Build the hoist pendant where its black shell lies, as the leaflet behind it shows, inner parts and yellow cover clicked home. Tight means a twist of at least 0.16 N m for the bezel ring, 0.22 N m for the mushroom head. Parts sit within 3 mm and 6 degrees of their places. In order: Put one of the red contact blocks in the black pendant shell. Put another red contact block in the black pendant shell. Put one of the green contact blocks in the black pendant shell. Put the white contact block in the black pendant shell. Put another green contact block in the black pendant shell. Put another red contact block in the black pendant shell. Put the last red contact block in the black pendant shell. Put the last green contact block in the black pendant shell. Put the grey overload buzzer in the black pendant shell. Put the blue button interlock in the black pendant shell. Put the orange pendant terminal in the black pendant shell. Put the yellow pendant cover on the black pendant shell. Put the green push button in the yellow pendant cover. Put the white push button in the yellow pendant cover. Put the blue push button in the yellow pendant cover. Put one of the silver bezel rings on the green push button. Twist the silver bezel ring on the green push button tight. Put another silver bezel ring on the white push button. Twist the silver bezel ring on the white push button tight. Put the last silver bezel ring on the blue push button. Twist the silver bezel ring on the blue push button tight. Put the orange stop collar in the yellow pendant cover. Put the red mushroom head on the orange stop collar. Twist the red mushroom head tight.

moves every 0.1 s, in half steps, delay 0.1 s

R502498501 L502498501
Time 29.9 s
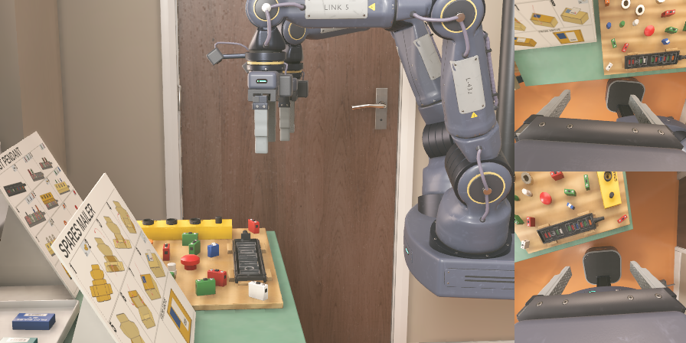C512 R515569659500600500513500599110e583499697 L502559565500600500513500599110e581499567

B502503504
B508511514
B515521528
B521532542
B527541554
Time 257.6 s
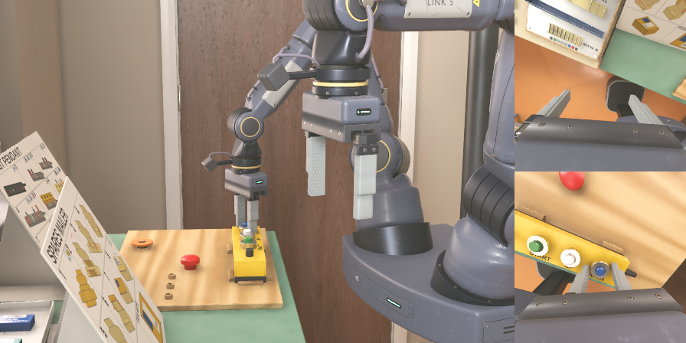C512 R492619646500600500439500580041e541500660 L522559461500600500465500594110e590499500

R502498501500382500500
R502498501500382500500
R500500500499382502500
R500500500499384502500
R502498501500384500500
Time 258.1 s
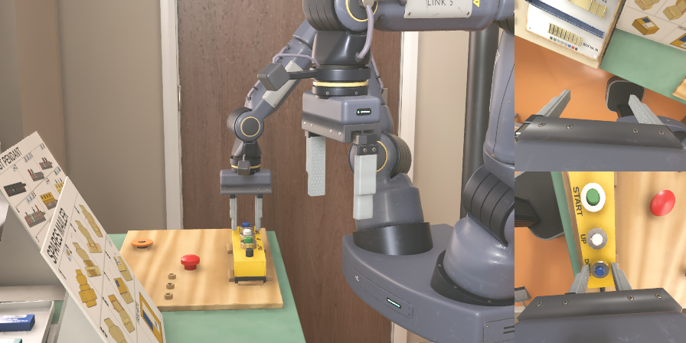C512 R492619646500600500401500484041e541501661 L522559461500600500465500594110e590499500

R502498501500384500500
R502500501500382500500e502506511
R502500501500382500500
R502498501500392500460
R502498501499430502500
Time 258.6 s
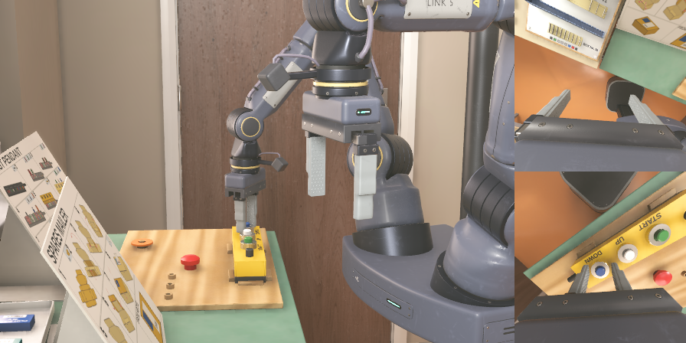C512 R492619646500600500466500406041e541502663 L522559461500600500465500593110e590500500

R502500501499472502500
hold
R502500501500508500500
R502500501500550500500
R502500501500592500500
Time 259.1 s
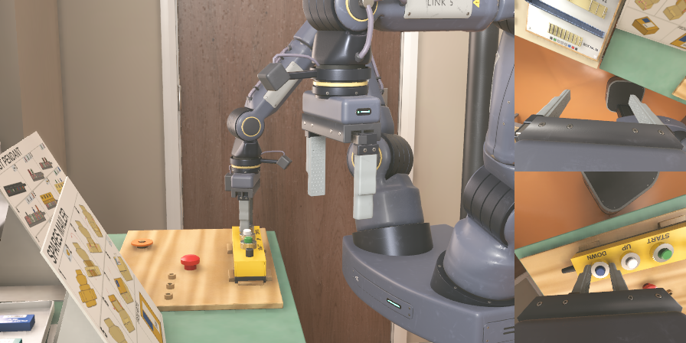C512 R492619646500600500481500402033e541502663 L522559461500600500465500594110e590500500

R502500501500612500500
R502500501500616500500
R502500501500618500500
R502500501500618500500
R502500501500618500500
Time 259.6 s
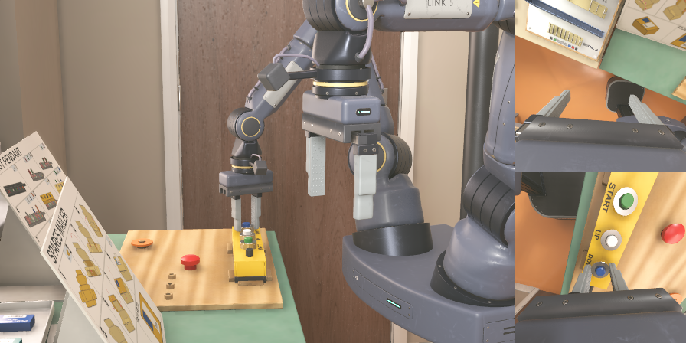C512 R492619646500600500406500466033e541501661 L522559461500600500465500594110e590500500

R502500501500616500500
R500500500500616500500
R500500500500616500500
R500500500500618500500
R500500500500618500500
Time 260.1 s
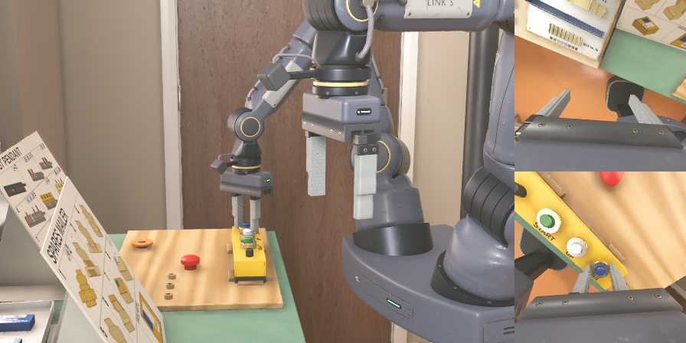C512 R492619646500600500425500566033e541501660 L522559461500600500465500594110e590500500

R500500500500618500500
R500500500499616502500
R502500501499618502500
R500500500500618500500
R500500500500616500500e497500503
